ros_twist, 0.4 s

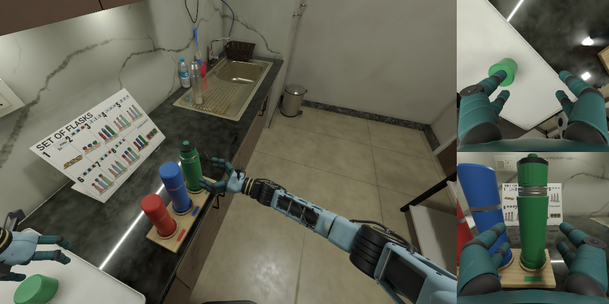R 535 57 997, 42 91 0, 91 -42 0, 81, tips 19 -49 131, 19 49 131, -19 48 131, -19 -48 131. L 261 469 1004, 0 -1 -100, 35 -94 1, 79, tips 19 47 131, 19 -48 131, -19 -48 131, -19 48 131. Base. Camera 132 -1 1545, 68 -2 -74, -3 -100 0

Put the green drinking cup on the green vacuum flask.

right_twist: {linear: {x: 0.000, y: 0.000, z: 0.000}, angular: {x: 0.00, y: 0.00, z: 0.00}}
right_gripper: {position: 0.082}
right_thumb: {thumb_x: 0.000, thumb_y: 0.000, thumb_z: 0.000}
right_index: {index_x: 0.000, index_y: 0.000, index_z: 0.000}
right_middle: {middle_x: 0.000, middle_y: 0.000, middle_z: 0.000}
right_ring: {ring_x: 0.000, ring_y: 0.000, ring_z: 0.000}
left_twist: {linear: {x: -0.088, y: 0.125, z: -0.094}, angular: {x: 0.00, y: 0.00, z: 0.52}}
left_gripper: {position: 0.079}
left_thumb: {thumb_x: 0.000, thumb_y: 0.000, thumb_z: 0.000}
left_index: {index_x: 0.000, index_y: 0.000, index_z: 0.000}
left_middle: {middle_x: 0.000, middle_y: 0.000, middle_z: 0.000}
left_ring: {ring_x: 0.000, ring_y: 0.000, ring_z: 0.000}
cmd_vel: {linear: {x: 0.000, y: 0.000}, angular: {z: 0.000}}
